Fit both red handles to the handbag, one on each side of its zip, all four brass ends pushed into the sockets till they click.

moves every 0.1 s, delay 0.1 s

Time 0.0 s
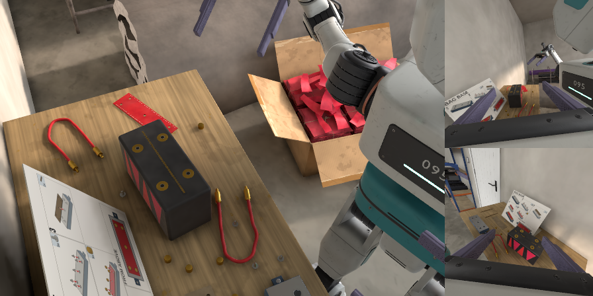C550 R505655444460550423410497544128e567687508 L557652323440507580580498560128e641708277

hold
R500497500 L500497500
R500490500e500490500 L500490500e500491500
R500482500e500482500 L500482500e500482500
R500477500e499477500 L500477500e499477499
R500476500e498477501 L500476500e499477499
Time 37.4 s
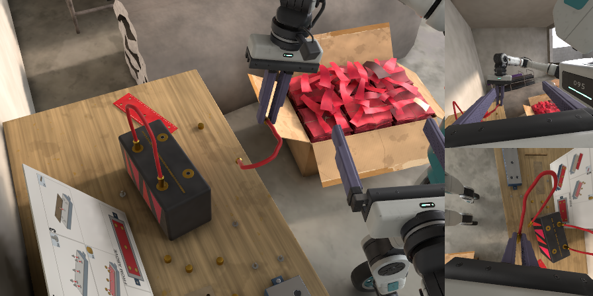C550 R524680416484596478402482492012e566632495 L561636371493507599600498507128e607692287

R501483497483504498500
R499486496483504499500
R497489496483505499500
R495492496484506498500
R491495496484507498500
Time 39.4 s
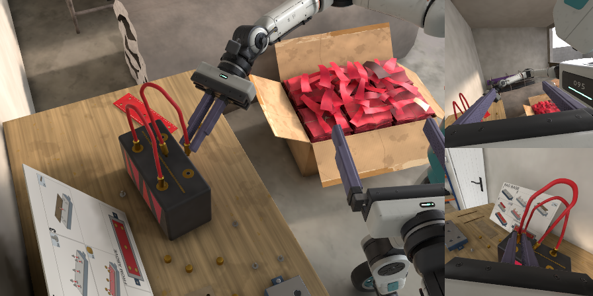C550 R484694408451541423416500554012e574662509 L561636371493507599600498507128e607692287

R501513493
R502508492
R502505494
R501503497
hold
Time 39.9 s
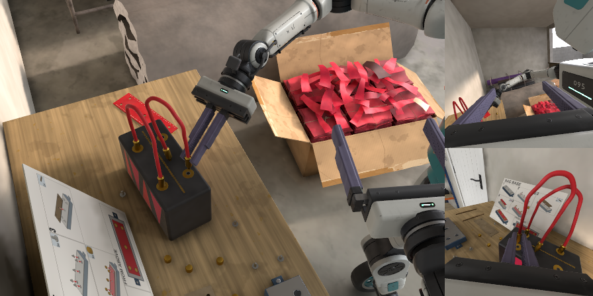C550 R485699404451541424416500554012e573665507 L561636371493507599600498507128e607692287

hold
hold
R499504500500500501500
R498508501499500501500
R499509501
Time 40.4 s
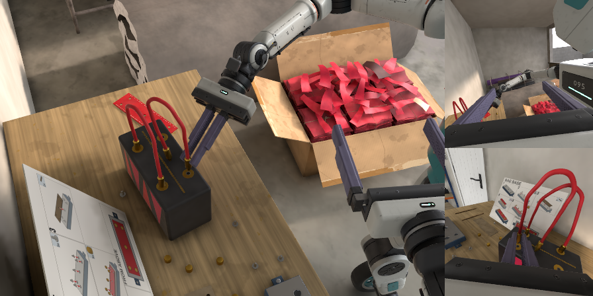C550 R484701404450541424416500554012e573666507 L561636371493507599600498507128e607692287

R499507501
R500506500
R500506500
R500509500
R500512500
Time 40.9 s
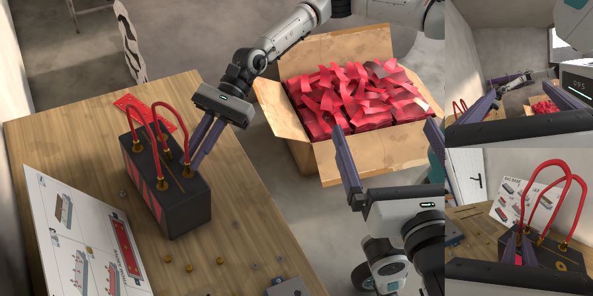C550 R484704405450540423416500554012e573669506 L561636371493507599600498507128e607692287

R500515500
R500516500
R500518500
R500519499
hold
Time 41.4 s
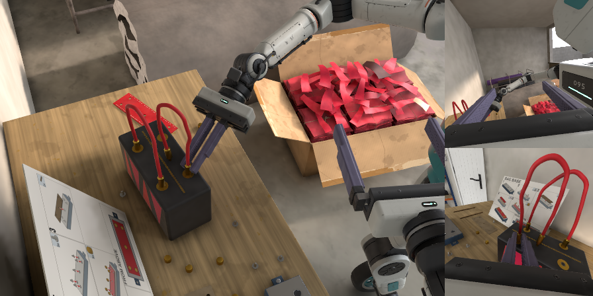C550 R484707405449537422416499555012e574672506 L562636371493507599600499507128e607692287

R500514500
R500510500
R500505500
R500500500e497490500
R500497500
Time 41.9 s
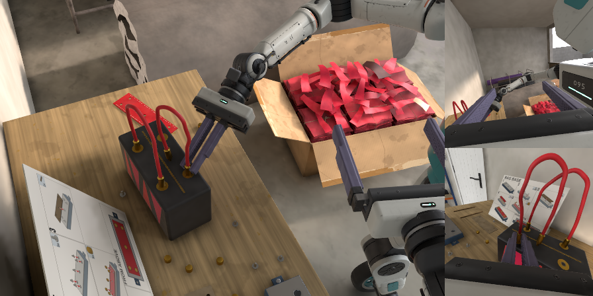C550 R484707405450539423416500554012e574671506 L562636371493507599600498507128e607692287

R500496500
hold
hold
R501496500499500501521
hold
hold
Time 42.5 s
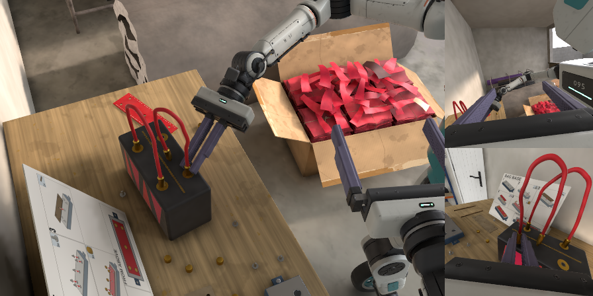C550 R484707405450541423416500554012e573669506 L561636371493507599600498507128e607692287

hold
hold
hold
R502503502
R504499506
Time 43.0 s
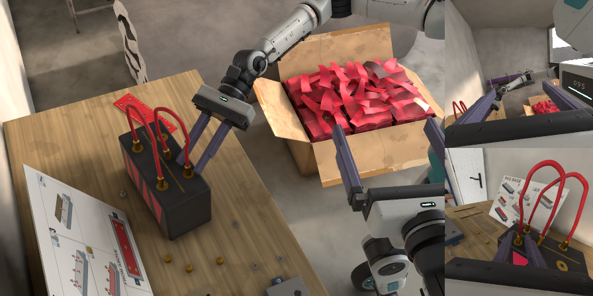C550 R484705405450540423416500554033e573669506 L561636371493507599600498507128e607692287

R506495512501500499500
R506491518502500498500
R500490519503500496500
R490490519505499493500
R482491516506499491500
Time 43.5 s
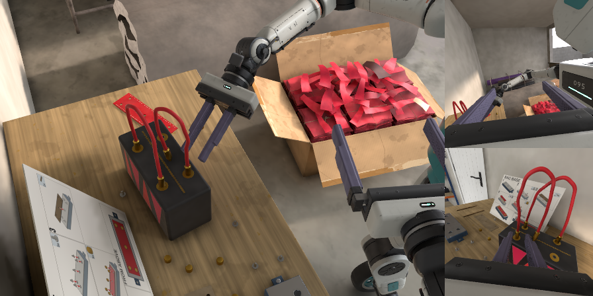C550 R486702412451543424416501555033e577665510 L561636371493507599600498507128e607692287

R478492513507499490500
R480494510506499491500
R486495507505500493500
R492498504
R497499502
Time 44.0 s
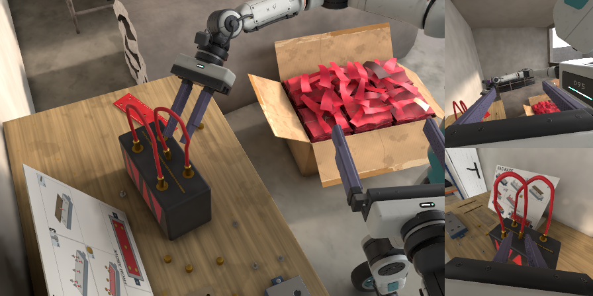C550 R477698418461558429416510553033e569660503 L561636371493507599600498507128e607692287

hold
R499500500500500500500
hold
hold
R500501499501503499500
